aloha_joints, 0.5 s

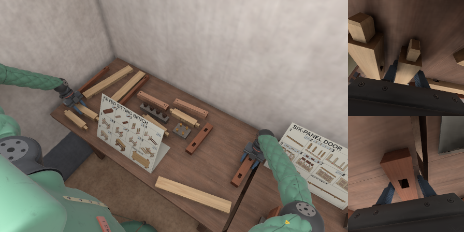R joints 75 23 -113 60 102 -76 28, 847 -184 17, -34 -5 -94, 12 -99 0, 60. L joints 67 92 -120 84 143 -47 56, 386 790 21, 11 -49 -87, 98 21 0, 40. Torso joints 869. Base. Camera 234 -222 1193, 38 40 -83, 71 -70 -1
[1.165, 1.612, -2.100, 1.467, 2.497, -0.812, 0.972, 0.36, 1.310, 0.397, -1.964, 1.047, 1.789, -1.327, 0.492, 0.54, 0.869, 0.000, 0.000, 0.000]

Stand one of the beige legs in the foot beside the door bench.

[1.189, 1.678, -2.040, 1.525, 2.402, -0.863, 1.057, 0.00, 1.364, 0.433, -1.968, 1.114, 1.799, -1.338, 0.523, 0.54, 0.869, 0.000, 0.000, 0.000]
